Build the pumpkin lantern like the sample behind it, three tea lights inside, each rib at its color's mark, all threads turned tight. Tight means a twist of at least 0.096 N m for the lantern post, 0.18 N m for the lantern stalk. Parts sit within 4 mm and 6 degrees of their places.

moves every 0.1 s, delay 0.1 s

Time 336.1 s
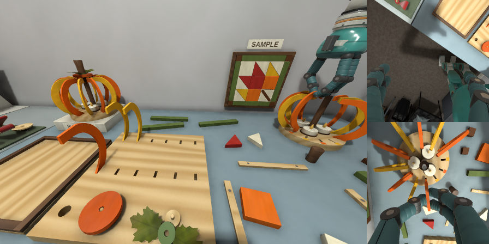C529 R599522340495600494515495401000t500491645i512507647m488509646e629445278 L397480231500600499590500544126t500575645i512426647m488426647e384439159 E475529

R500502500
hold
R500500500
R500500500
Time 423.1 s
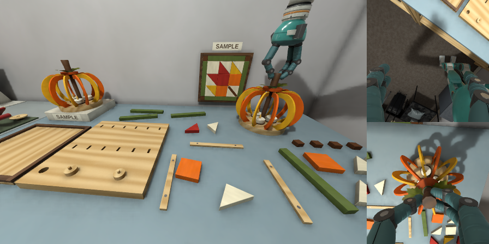C528 R582511362501600500599499485013t500485644i512513646m488516646e615453296 L398478229500600499590500543126t500575645i512426647m488426647e385437158 E475529

R501501500500544500500
R501501500500544500500t500521490i500485493m500481492
R500501500500534499500t500523488i500483492m500479491
R500501500500517499500
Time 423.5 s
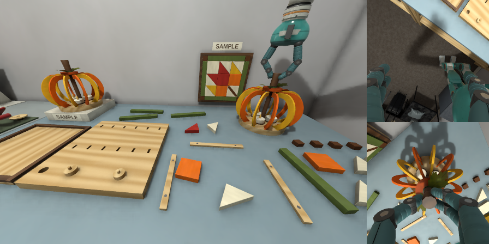C528 R582511362501600499573498431013t500484644i512513646m488516646e615453297 L398478229500600499590500543126t500575645i512426647m488426647e385437158 E475529

hold
Rt500523489
hold
Rt500512495i500491497m500489496
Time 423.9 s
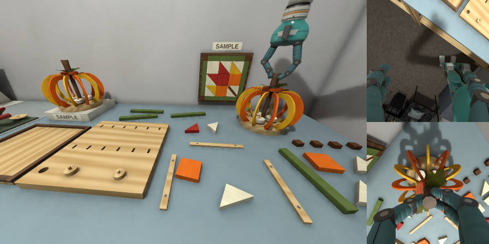C528 R582511362502600499570498428013t500485644i512513646m488516646e614453297 L398478229500600499590500543126t500575645i512426647m488426647e385437158 E475529

R500500499501500501500t500500499i500499500m500499500
R499500499501500502500t500499500i500501500m500501500
R499499499t500498500i500503500m500503500
R499499499500489501500t500498500i500504500m500504500
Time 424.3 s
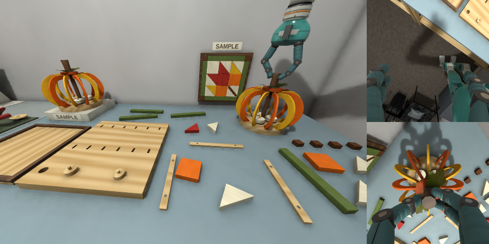C528 R582511362500600500569500428017t500482645i512515646m488518646e615453296 L398478229500600499590500543126t500575645i512426647m488426647e385437158 E475529

R499499499500472501500e501495498
R499499500500461501500m500501500
R500499500500457500500
R501500499500457500500
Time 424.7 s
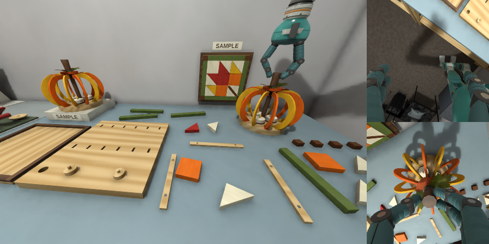C528 R582510362499600500596500472021t500480645i512518646m488520646e615452296 L398478229500600500590500543126t500575645i512426647m488426647e385437158 E475529

R500501499500457500500i500502500
R500500500500457500500t500499500
R500500499499457500500i500502500
R500500499499457500500i500502500m500501500
